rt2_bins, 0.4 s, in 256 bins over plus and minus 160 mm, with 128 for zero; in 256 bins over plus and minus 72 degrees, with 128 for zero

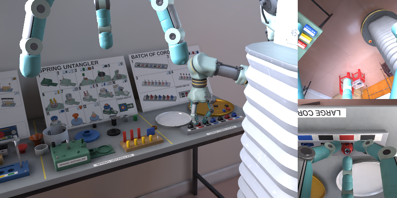R 192 -485 45, 0 0 -100, 97 -24 0, 25, tips 0 -20 147, 18 11 147, -18 10 147. L 538 260 497, 0 0 -100, 0 -100 0, 142, tips 0 82 147, 71 -41 147, -71 -41 147. Base. Camera 536 581 553, -12 -93 -34, -99 15 -5

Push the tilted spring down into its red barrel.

0 127 133 129 128 128 128 210 128 128 128 128 128 128 128 128 128 128 128 128 128 128 128 0 128 128 128 128 128 128 128 128 128 128 128 128
